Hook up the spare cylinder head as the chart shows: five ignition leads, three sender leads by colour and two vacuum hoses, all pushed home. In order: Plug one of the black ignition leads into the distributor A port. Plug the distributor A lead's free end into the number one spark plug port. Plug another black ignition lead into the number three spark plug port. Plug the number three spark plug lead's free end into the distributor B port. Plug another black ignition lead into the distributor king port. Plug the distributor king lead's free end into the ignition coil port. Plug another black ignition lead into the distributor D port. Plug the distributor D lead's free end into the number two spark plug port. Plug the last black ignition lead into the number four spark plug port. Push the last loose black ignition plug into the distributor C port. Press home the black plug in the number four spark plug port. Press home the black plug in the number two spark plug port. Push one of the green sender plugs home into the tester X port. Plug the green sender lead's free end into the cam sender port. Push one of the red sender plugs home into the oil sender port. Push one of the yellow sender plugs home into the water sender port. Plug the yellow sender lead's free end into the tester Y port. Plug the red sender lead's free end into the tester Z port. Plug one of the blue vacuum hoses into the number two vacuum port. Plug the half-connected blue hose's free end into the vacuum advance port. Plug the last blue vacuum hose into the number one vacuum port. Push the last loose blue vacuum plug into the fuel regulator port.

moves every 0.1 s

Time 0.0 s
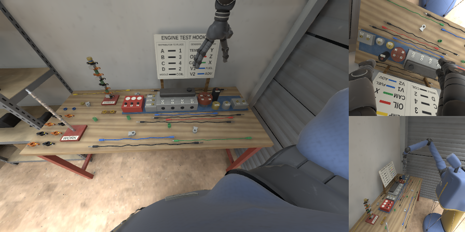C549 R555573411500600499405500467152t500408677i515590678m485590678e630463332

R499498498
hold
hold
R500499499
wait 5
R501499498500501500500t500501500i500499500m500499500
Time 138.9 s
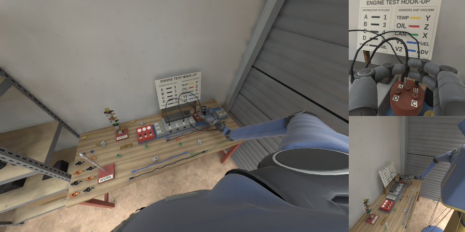C549 R569707449444502583583498556004t500485657i515511659m485513660e655611332

R493515526505497499500e475532505
R487511517e480523505
R491506509e488515501
hold
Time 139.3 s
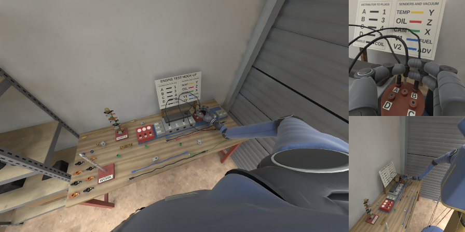C549 R565712456443500582582495557004t500485657i515511659m485513660e648620334

R499499500500501499500
hold
hold
hold
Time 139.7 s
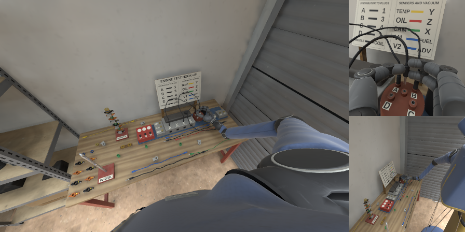C549 R565712456444500583582494556004t500485657i515511659m485513660e648620334

hold
hold
R499498499
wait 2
R500501498500500501500
R501505497500500502500e495513494
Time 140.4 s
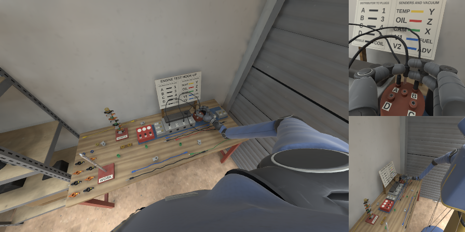C549 R565712456444500583582495556004t500485657i515511659m485513660e648621334

R502508497e495516492
R502508498500500501500e495515492
R501504499500500501500e496512494
R500502499e497510494
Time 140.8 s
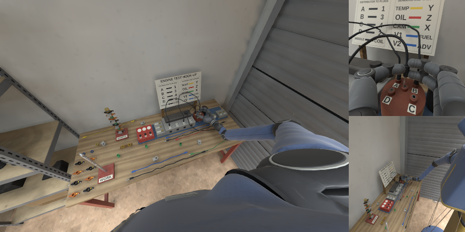C549 R566716456443499582582497557004t500485657i515511659m485513660e647626331

R499501500e496510495
R498503501e495511495
R498506500e493513495
R499506499e493513495
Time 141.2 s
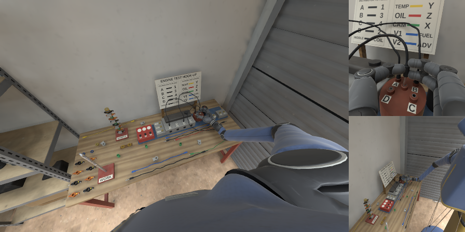C549 R566718457443499582582497557004t500485657i515511659m485513660e646629329

R500504498
hold
hold
hold
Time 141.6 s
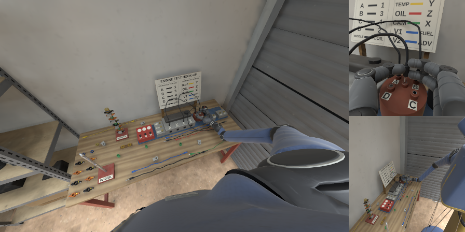C549 R566719456443499582582497557004t500485657i515511659m485513661e645631328

hold
hold
R500498498
R501498498
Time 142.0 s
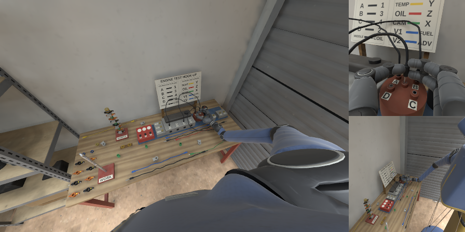C549 R566719456443499582582497557004t500485657i515511659m485513661e645631327

hold
hold
hold
R500501498
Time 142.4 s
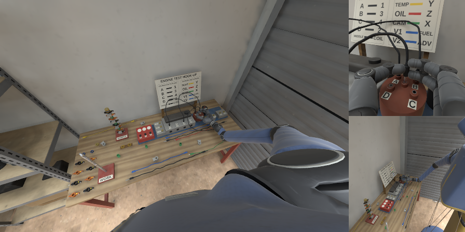C549 R566719456443499582582497557004t500485657i515511659m485513661e645631327

R500505498e495510495
R499509498e493515493
R499512497e492516493
R500513497e491515494
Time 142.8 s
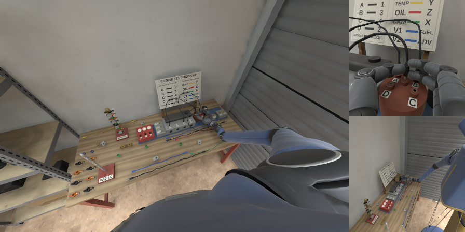C549 R566721457443498582582497556004t500485657i515511659m485513661e644634326

R500513497t500515492i500487494m500486492e492514493
R501512496e494513492
R501511496e494513492
R501508496e495511493
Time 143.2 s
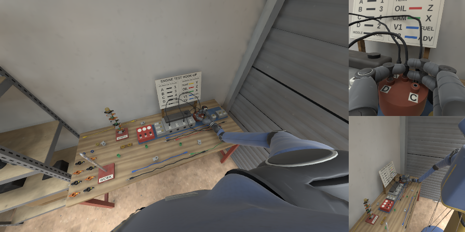C549 R567724457443499582582497556004t500485659i515511661m485512660e642638324

Rt500516490i500486492m500486492e497509493
R500500497
R500498497e500504494
R500497497
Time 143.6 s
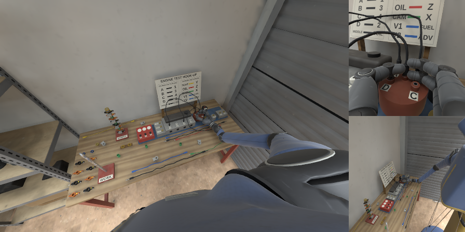C549 R566725457443499583582497556003t500485659i515510661m485512660e643639321

hold
hold
hold
hold
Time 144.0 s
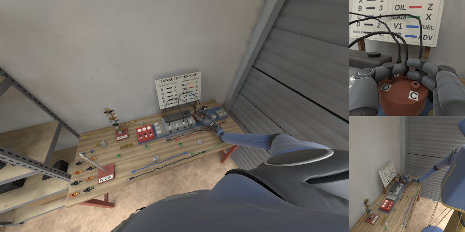C549 R566725456444499583583497556003t500485659i515510661m485512660e643639320

Rt500517489m500485492
Rt500513492i500491494m500489494
Rt500504496i500500497m500498497
Rt500497499i500507499m500505499
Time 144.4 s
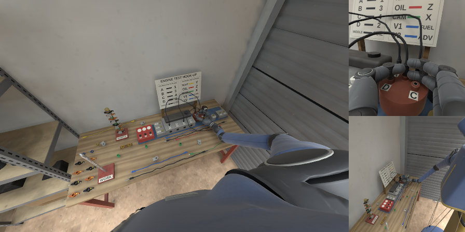C549 R566725456444499583583497556004t500485659i515511660m485512660e643639320

Rt500496500i500508500m500506500
Rt500496500i500508500m500506500
Ri500504500m500503500
Rt500499500i500501500m500501500
hold
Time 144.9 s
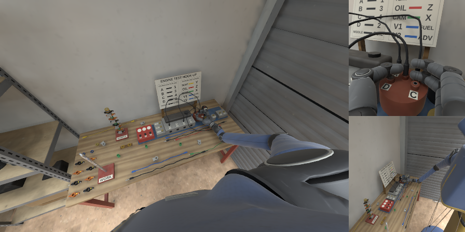C549 R566725456443499583582497556015t500481659i515518660m485518660e643639321

hold
R499497499500501500500
R498496500500505499500
R498495500500509499500
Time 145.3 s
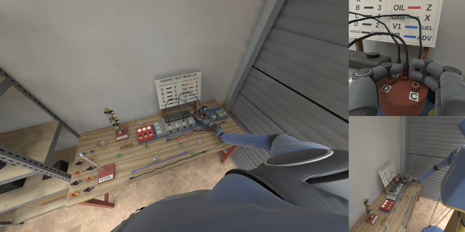C549 R566724457447500585585496553015t500480659i515518660m485518660e643639320

R497494501500512499500
R497494501501514498500
R497495500501510499500
hold
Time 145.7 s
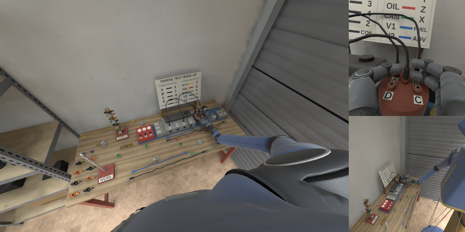C549 R566723457460500592592495540015t500480659i515518660m485518660e643641318

R500498500500501500500
R500498499
hold
Rt500504500i500497500m500497500
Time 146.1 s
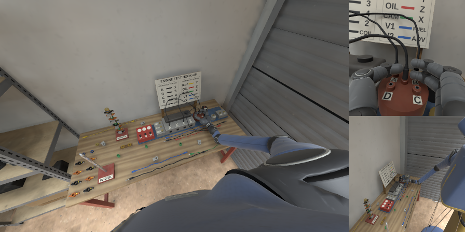C549 R566723458461500592592495539015t500481659i515518660m485518660e643641318

Rt500506500i500495500m500495500
hold
Rt500499499i500495500m500495500
Rt500498499i500495500m500501500
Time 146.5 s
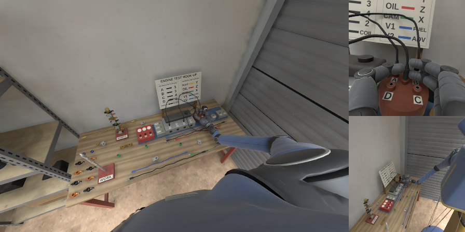C549 R566723457461500592592495539008t500483659i515513660m485514661e643642318

Ri500495500m500500499
R499499499i500495500
Ri500495500
Ri500494499
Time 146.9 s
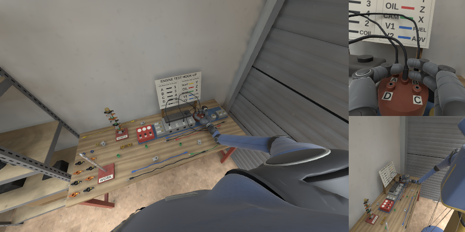C549 R566723458461500592592495539008t500481659i515509661m485515660e643642318

Rt500507497i500495497m500496498
Rt500513493i500491494m500491496
Rt500518490i500487491m500487494
hold
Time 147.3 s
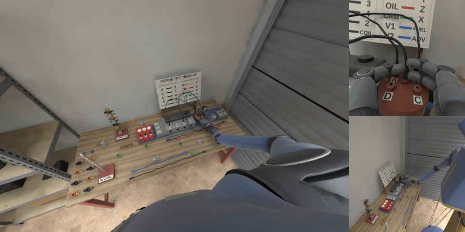C549 R566723458461500592592495539004t500484658i515508660m485512659e643642318

hold
Ri500486492
Rt500516491m500488494
hold
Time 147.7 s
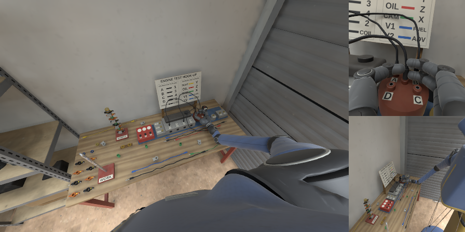C549 R566723458461500592592495539003t500484658i515509660m485512659e643642318

R500499499
R500500499
R500501499
R500503499
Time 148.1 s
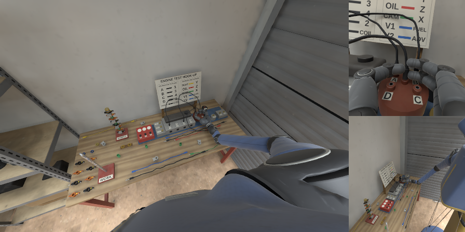C549 R566723458461500592592495539003t500485658i515509661m485512659e642642318

R499506499
R499509499
R500508499
hold
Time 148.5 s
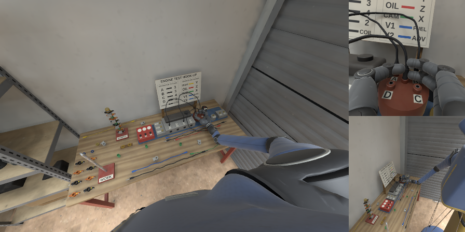C549 R566724459461499592592495539003t500485658i515509661m485512659e641643319

R500506499
R500504499
hold
hold
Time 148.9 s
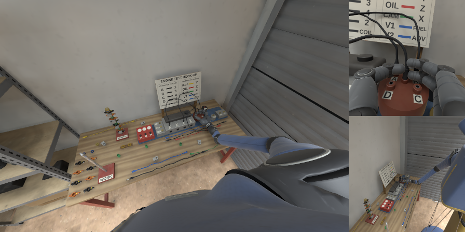C549 R566723459461500592592495539003t500485658i515509661m485512659e642643319

R499503498t500514492i500487492m500489495
Rt500506495i500496495m500496497
Rt500496500i500508498m500505500
Rt500492502i500512499m500509501
Rt500492502i500512500m500510501
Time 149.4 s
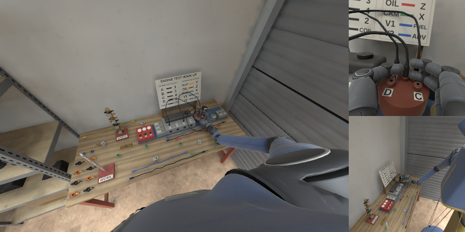C549 R566725458461500592592495539015t500480659i515517659m485518660e642643318

R499497499t500494501m500507501
Rt500498499i500503500m500502500
hold
Rt500501500i500499500
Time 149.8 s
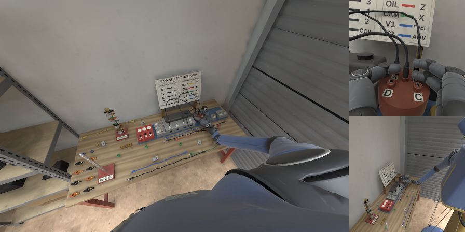C549 R566724457461500592592495539023t500476658i515522660m485522660e642643318

R500497499
R500497499
R500496498
hold
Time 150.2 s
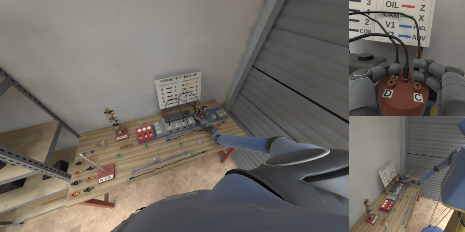C549 R566724457461500592592495539022t500477659i515521660m485522660e642643317

R500496498
R501496497
R502495493
R505493486e509493497
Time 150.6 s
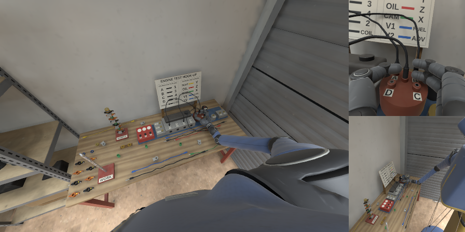C549 R566723456461500592592495539022t500477659i515521660m485522660e643642317

R510487475e519486493
R514482469497498499500e531476487
R516481470491493499500e541462484
R517485477485488497500e544447492
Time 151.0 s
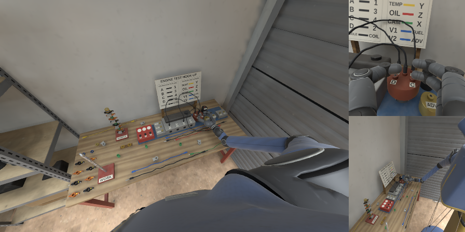C549 R572717444456508589590498544022t500477659i515521660m485522660e656631312

R518495486481483492500
R519504491479480487500
R521507493478479484500
R522507492479479482500
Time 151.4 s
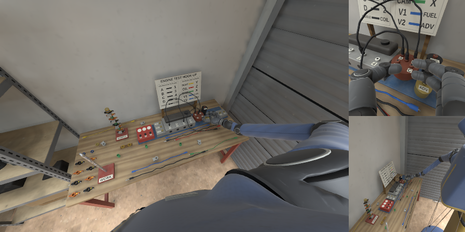C549 R580720440440541569575498566022t500477659i515521660m485522660e669606315

R522506491480479481500
R522506491482480481500
R521505491483480480500
R520506492485481479500
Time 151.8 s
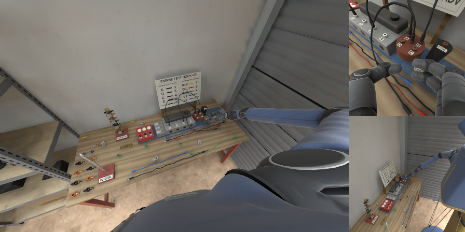C549 R589724435440570539553498585022t500477659i515521660m485522660e671592321

R519506492487480478500
R519507491488480476500
R519506491489480475500e475497537
R520507490491479474500
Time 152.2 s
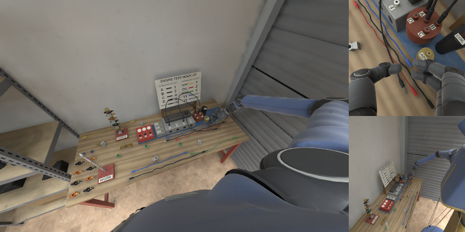C549 R598729431459590513527498596022t500477659i515521660m485522660e666589331

R520508490493478474500
R520510489495478474500
R521512488497477474500
R522514487499476477500
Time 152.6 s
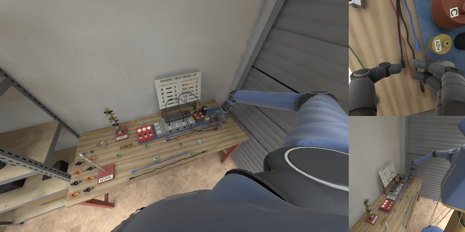C549 R608735426490600501494499600022t500477659i515521660m485522660e658589341

R519513490500480484500
R514510493500486492500
R507505496500493497500
hold
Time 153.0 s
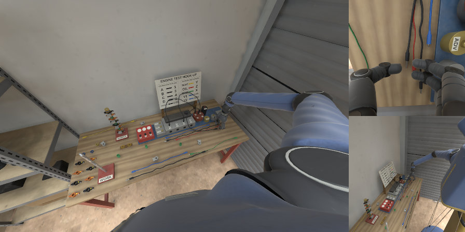C549 R614739423500600500477500597022t500477659i515521660m485522660e655590343

hold
hold
R496508497
R494519496500499500500e488512508
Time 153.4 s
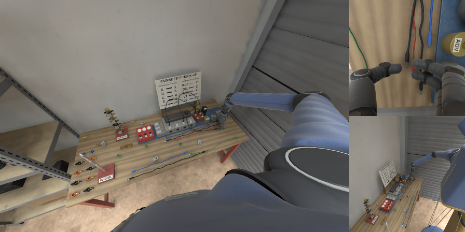C549 R613740423500600500477500597022t500477659i515521660m485522660e655591344

R492528495e485516509
R492529497500499500500
R494526496
R498518498
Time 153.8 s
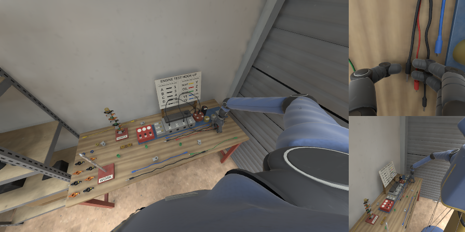C549 R610754422500600499476501597022t500477659i515521660m485522660e649597346

R500510498
R499505499
R499502499
hold
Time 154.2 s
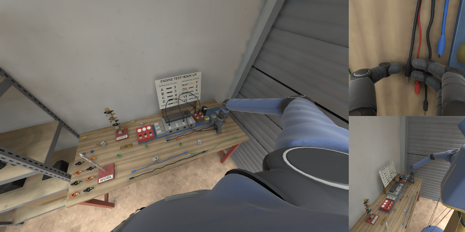C549 R610756422500600500476500597021t500477659i515521659m485521659e648599347

Ri500501502
R499501498500499499500m500501501
Ri500502502
hold
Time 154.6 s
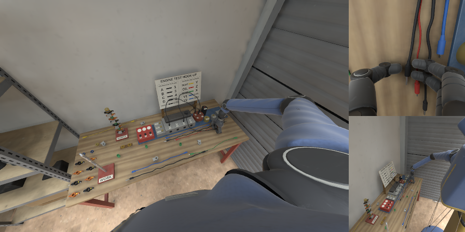C549 R611756423500600501475500597021t500477659i515520659m485521659e648599347

Ri500502503
Rt500505500i500497502m500496501
R498500497
R497499497t500505500i500496501m500495500
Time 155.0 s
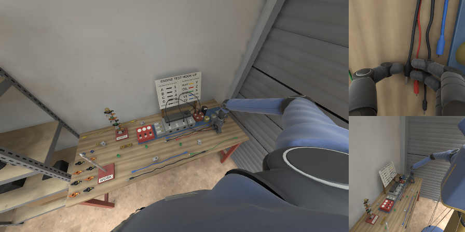C549 R610755423500600501475499597014t500481659i515519660m485518660e649599347

Rt500504500i500495501m500495500
Rt500503500i500495500m500495500
Rt500503500i500495500m500495500
Rt500499500i500499500m500499500
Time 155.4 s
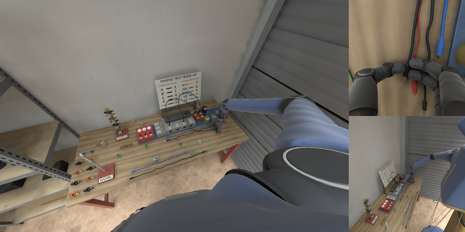C549 R610755422500600500475500597007t500484659i515515660m485514661e648599347

Rt500502498i500498499m500497498
Rt500503498i500498499
hold
R500500498500501500500
